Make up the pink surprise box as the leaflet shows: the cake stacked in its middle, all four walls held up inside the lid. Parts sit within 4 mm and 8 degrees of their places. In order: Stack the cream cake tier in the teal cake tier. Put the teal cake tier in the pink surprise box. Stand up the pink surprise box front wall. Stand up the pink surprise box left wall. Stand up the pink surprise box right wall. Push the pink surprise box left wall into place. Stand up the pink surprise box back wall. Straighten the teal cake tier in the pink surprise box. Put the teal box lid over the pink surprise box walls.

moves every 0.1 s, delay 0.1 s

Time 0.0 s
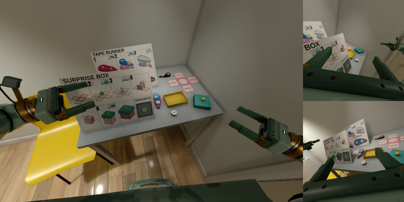C551 R577580300431507572571523566110e589603198 L448565311583510555556494417110e374577217

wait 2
L498499502502499501500
L495499505505497504500
L491498509509495506500
L487497513512493508500e499498499
L483496516515492511500e498497499
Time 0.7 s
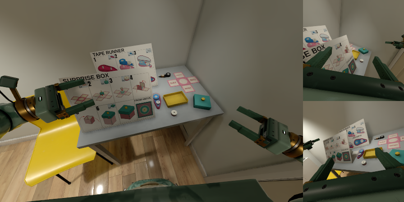C551 R577580300431507572571523566110e589603198 L446565314579509560560506420110e374578217

L479494518518490514500e498497499
L475490520522488517500e499498499
L471487521525487520500e499498498
L468483521527485523500e499498498
L465479519530484526500e499498498
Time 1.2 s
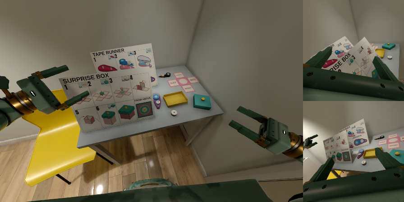C551 R577580300431507572571523566110e589603198 L433560324563505578565552444110e373577217

L463473517532483529500e499498497
L462468514534482532500e499497497
L462464509535480536500e499497497
L464460503536479539500
L468456497537479542500
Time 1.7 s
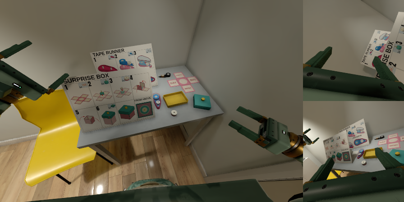C551 R577580300431507572571523566110e589603198 L413545332538483591526596507110e373575216

L473455491539478545500
L479456486539477547500
L487458481539476548500
L495462477538476549500
L502468474538476551500e501502499
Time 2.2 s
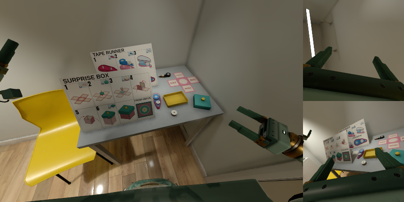C551 R577580300431507572571523566110e589603198 L402522325532451581438553557110e372572214

L509476473538477552500
L514486475537478552500
L517495477537479553500
L518505480536480553500
L517514484533482552500
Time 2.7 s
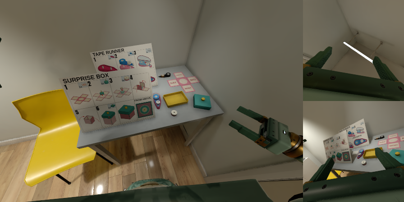C551 R577580300431507572571523566110e589603198 L408513312557445561421443523110e371572213

L513522488531484552500
L508528492529486551500
L503533496526489550500e499496499
L497537500524491549500e499497500
L490538502521492547500e498495500
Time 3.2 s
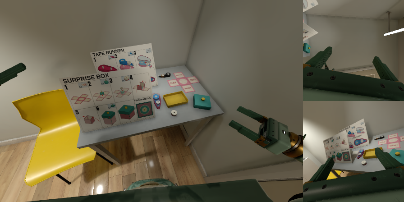C551 R577580300431507572571523566110e589603198 L413527308579481558501406467110e371570211

L484537502517494544500e498496499
L479535502514495542500e499497499
L475533502511496539500e499496499
L473530502508497536500e498495499
L472526501506498533500e498495499
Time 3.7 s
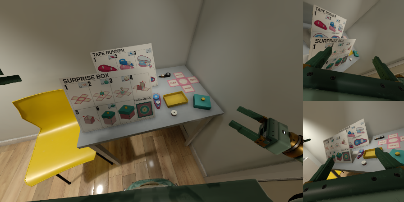C551 R577580300431507572571523566110e589603198 L403546308571524566566446448110e371569210

L471523500504499530500e498495499
L472520499502499526500e499496499
L474516498501499522500e499497500
L477512498500499519500e499498499
L481510497500499515500e499498499
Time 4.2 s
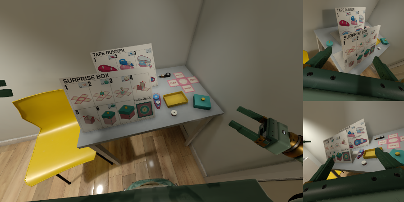C551 R577580300431507572571523566110e589603198 L388557308552550569584486447110e370567210

L484507498500499512500e500499499
L488505498499500509500e500500500
L493503498499500505500e499497500
Le499498499
L500500500500500501500
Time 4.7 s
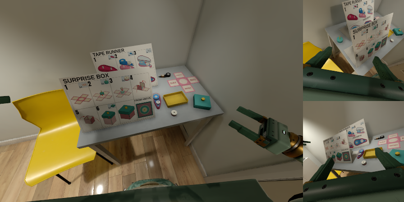C551 R577580300431507572571523566110e589603198 L382560307543559569585499448110e370567210

L500499500
hold
hold
R500496499e506491495 L500496500e500497500
R500488499e515477489 L501488499e500489499
R501480499e520467486 L501479498e500480497
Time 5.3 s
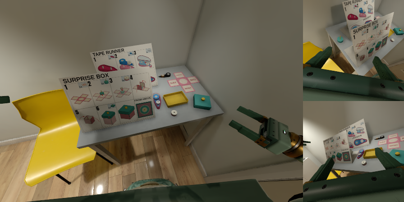C551 R577580300431507572571523566110e590603198 L382560307542559569585500448110e370566210

R501478499e519464488 L500476499e499475497
R500481499e516467490 L500480500e499477497
R500487500e513475492 L500488501e500484498
R500495501e509486495 L500496501e500493499
Re505495498
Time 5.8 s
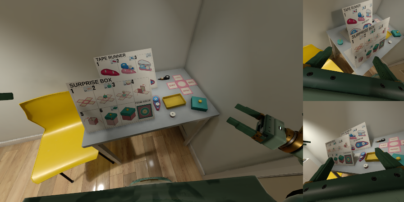C550 R577580303431507572571523566110e599596196 L381560310542559569585500448110e369565212

hold
hold
hold
B501501497
B506504486
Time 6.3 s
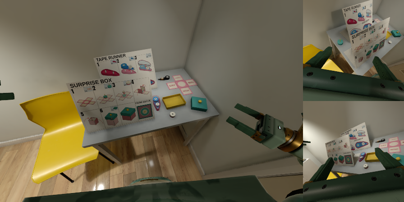C551 R577580304431507572571523566110e600595195 L381560310542559569585500448110e369565212

B513508469
B520512452
B525514441
B527515436
B526515438
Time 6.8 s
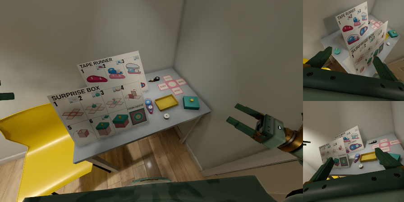C551 R577580304431507572571523566110e601595196 L382560310542559569585500448110e370565208

B523513445
B517510460
B510506478
hold
hold
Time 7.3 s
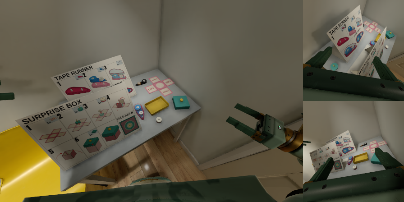C551 R577580304431507572571523566110e600595195 L382560310542559569585500448110e369565211

hold
hold
hold
R500499500
R498496503503500501500e500501502
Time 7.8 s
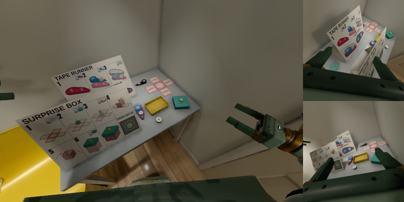C551 R577580304431507572571523566110e600595195 L381560310542559569585500448110e369565212

R494491508507500503500e500504505
R490486513511501505500e501505508
R488481517515502506500e501507511
R488478520517504508500e501508515
R489478524517507510500e501509518
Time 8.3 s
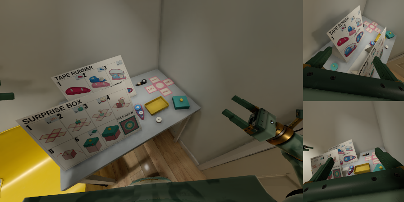C551 R573574310433488573571516568110e600597199 L381560310542559569585500448110e369565212

R489480528516510511500e501510521
R490485532512512512500e501510523
R490496535506514511500e501510525
R487508537499515508500e501509526
R481523537491515504500e501508526
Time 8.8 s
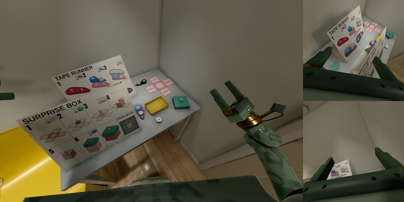C551 R567567326453462579581518556110e601602211 L381560310542559569585500448110e369565212

R473538534484512499500
R463552528479507493500e503504526
R456561518476502487500e503502525
R450568505473496482500e504501524
R449569492474491479500e506500523
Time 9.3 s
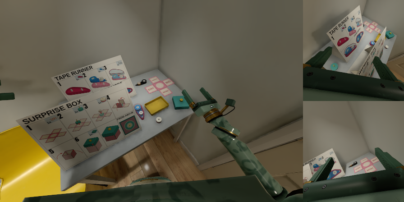C551 R549592341463494593590523537110e601606224 L382560310542559569585500448110e369565212

R451567481476487477500e506499522
R456562473478484477500e506497521
R463554469481483478500e506496518
R471544468485483481500e505497516
R480533472488485485500e504498512
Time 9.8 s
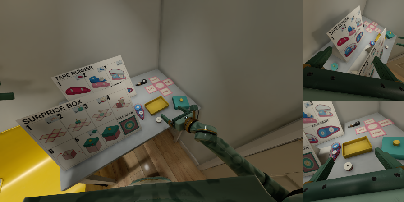C551 R527623329451544575585505553110e602606234 L382560310542559569585500448110e369565212

R488523479492489490500e503498509
R493512487495493495500e502498506
R497505494498497498500
hold
R500500500
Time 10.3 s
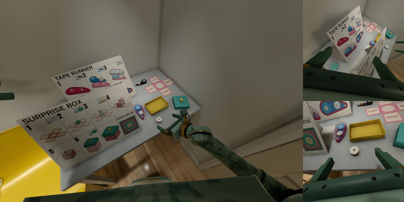C551 R522632322448557563577500564110e603605237 L381560310542559569585500448110e369565212

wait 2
R499501501500500500460
R493512508500500500460e497501513
R486523516500500500461e494501525
R484526520e490502527
R484523519e485505521
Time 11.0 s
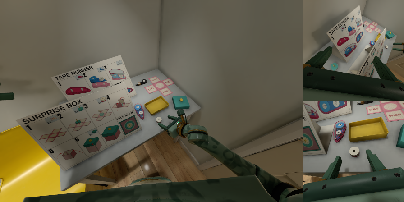C550 R519637325448557563577500564066e602606243 L381560310542559569585500448110e369565212

R485519516e483506516
R487516514e486504515
R493509509e493501511
R498503503e498500504
hold
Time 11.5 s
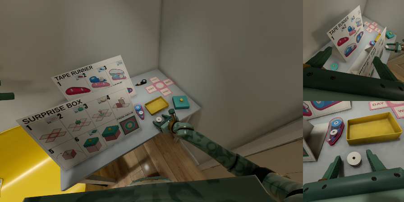C551 R512646333448557563577500564066e595608251 L382560310542559569585500448110e369565212

hold
hold
hold
R500500500500499500467 L491482504499500501474
R500496500 L479466509498500501500
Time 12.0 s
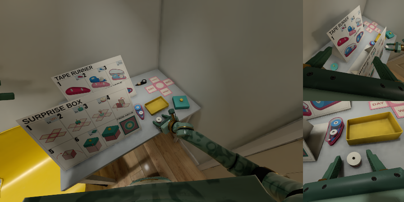C551 R512646333448557563577500564066e595608251 L381560310542559569585500448105e369565212

R500479500500500500500 L467472516498500501500
R500462497e505497502 L461494520498500501500
R497459486 L465518517498500502500
R494467472 L475537511498500502500
R491476462 L486548505498499502500
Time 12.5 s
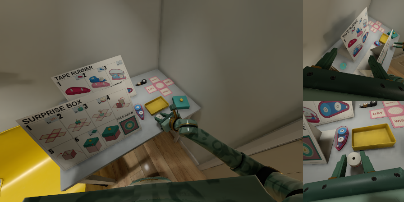C551 R511632329447557563576500564035e597606251 L365556318542563566585500447084e364549219

R490483456500501500500 L494553502498499502500
R489488453e491509465 L498555501498500502500
R490489455e490508464 L498555500498500502500
R494493472e493504477 L497553500498500502500
R497497490e497501492 L497553500498500501500
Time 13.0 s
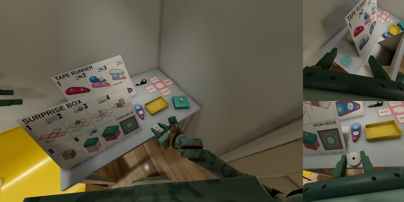C550 R507624307448557563577500564035e595609237 L362584320540567563585500447084e365555218

R499500499e499500500 L497553502498500501500
L497553501498499502500
L497553500498499502500
L497553500498500502500
L497553501498500502500
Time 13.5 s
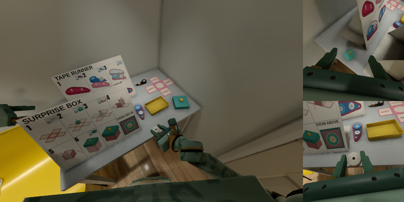C551 R506624306448557563577500564035e595610235 L360612320538570561585500447084e367562220

L497549501498500501500
L499531500498500501500
L500511500
hold
hold
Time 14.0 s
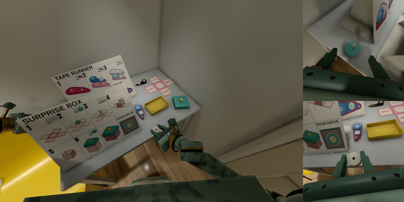C551 R506624306448557563577500564035e595610235 L360629320537572558584500446084e370571225

hold
hold
L503515507500499500500
L508530514
L512536519
L511532519
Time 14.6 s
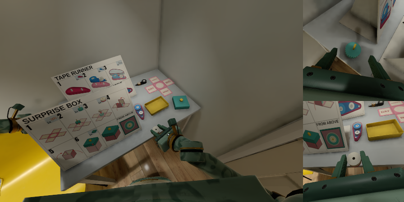C551 R506624306448557563577500564035e595610235 L362637324537572559585500447084e372575229

L510526517501499500500
L509521514
L506513508
L502504503
hold
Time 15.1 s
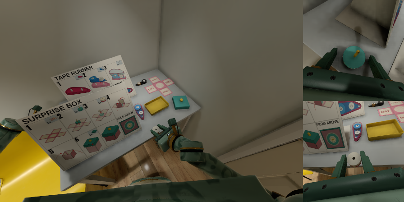C551 R506624306448557563577500564035e595610235 L366648331537572559585500447084e379583239

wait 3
L500499500
hold
hold
L500499500
hold
L500499500500500500467
hold
hold
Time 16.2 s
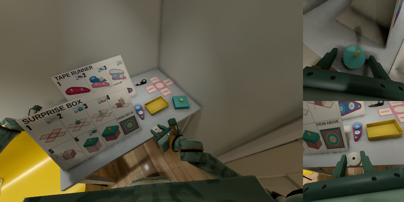C551 R506624306448557563577500564035e595610235 L366648331537572559585500448070e379583239

hold
L499496499
L491479496
L482460492
L478450490e483475487
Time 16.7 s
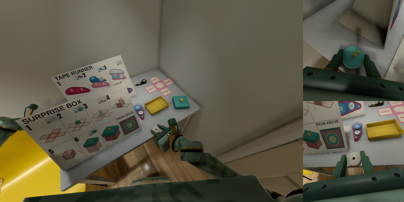C551 R506624306448557563577500564035e595610235 L364642330536572560585500448054e377582238

L480447492e484474489
L484446494e485473491
L487445496500501500500
L490443497
L493444499
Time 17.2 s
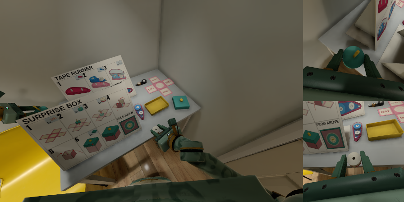C551 R506624306448557563577500564035e595610235 L354614327536572559585500447054e369567231

L493444499
L493444499
L493443499
L494443499
L494444499
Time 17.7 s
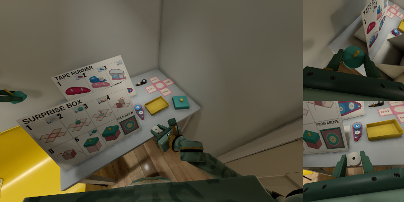C551 R506624306448557563577500564035e595610235 L351585327537572559585500447054e365552230

L493445498
L493445499
L493444499
L493444500
L494448500
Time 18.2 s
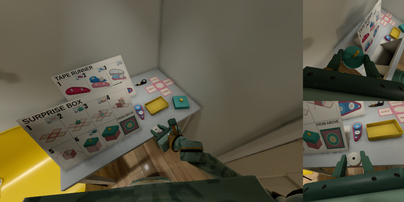C551 R506624306448557563577500564035e595610235 L347555327537572559585500447054e365545238

L497466500
L499486500500500500500
hold
hold
hold
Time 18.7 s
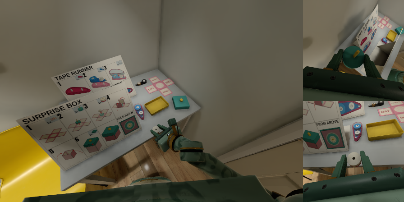C551 R506624306448557563577500564035e595610235 L346544327537572559584500446054e366539246

L503499503
L510499510500501500500
L520499520500502500500
L531498531499503500500e506496516
L543496539499503501500e507493520
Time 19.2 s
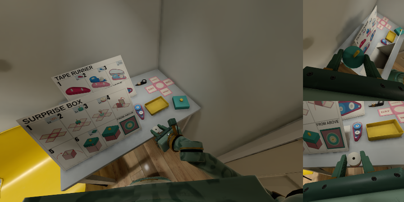C551 R506624306448557563577500564035e595610235 L351544333538572558583500445054e367539249

L556494545500504501500e509491525
L569493548500505501500e513491529
L581491548499505501500e517488531
L592491543499506501500e519484532
L602493536500507501500e520480530
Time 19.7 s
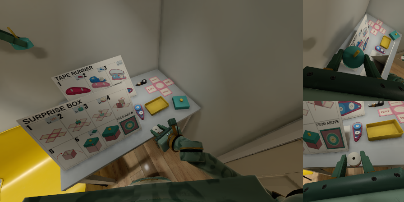C551 R506625306448557563577500564035e595610235 L385541356541574553579500438054e373534262

L607497527500507501500e521477526
Re501498500 L604501515500506500500e521475522
L598506504499506500500e521475517
L588512495499505500500e519476513
L573516490500503501500e516477508
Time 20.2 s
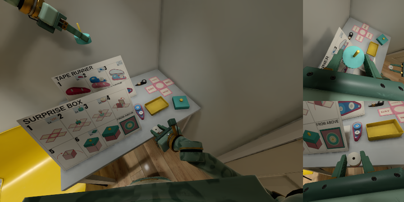C551 R506625307448557563577500564035e595610235 L438542366546576546571500429054e384523276

L557518487e513480505
L543515487e511482503
L529512489499500500500e509486502
L517509492e506491501
L509504496e502495499
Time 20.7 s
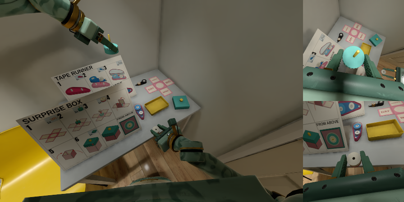C551 R506624306448557563577500564035e595610235 L462549360545577545570501428054e391512279

L503502498
hold
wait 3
B502500498
B505499496
B508499494
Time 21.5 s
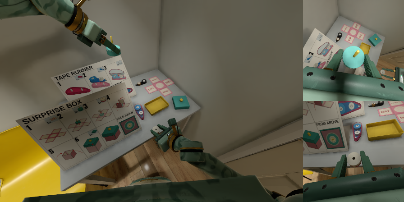C550 R506624306448557563577500564035e595610235 L464550360545577545570501428054e392511279

B511498492
B515498490
B518497488
B521497486
B524496484
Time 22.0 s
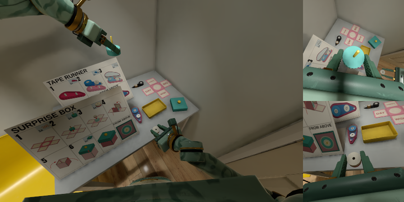C550 R506624306448557563577500564035e595610235 L464550360545577545570501428054e392511279

B527496482
B529495480
B530495479
B530495479
B531495478
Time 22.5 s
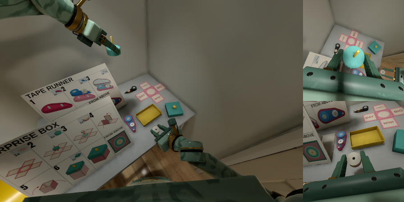C551 R506624306448557563577500564035e595610235 L464550360545577545570501428054e392511278

B532495478
B532495478
B532495479
B530495479
B529495480
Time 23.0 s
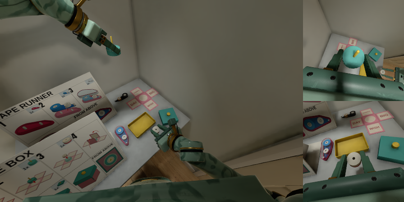C551 R506624306448557563577500564035e595610235 L464550360545577545570501428054e392511278

B527495482
B525496483
B522496484
B520497486
B516498489
